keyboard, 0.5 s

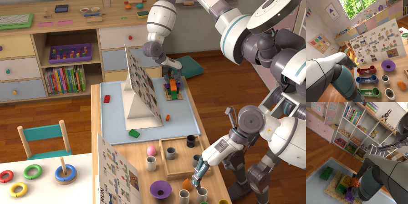R 95 1167 1634, 1 100 -4, 99 -1 12, 15, tips 22 31 153, 23 77 155, 9 55 79. L 191 982 807, 0 100 0, 86 0 52, 119, tips 22 14 152, 30 -130 154, 6 -130 154. Camera 1255, -1 63 78, 100 2 0

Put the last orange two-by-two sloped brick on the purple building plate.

R> x15
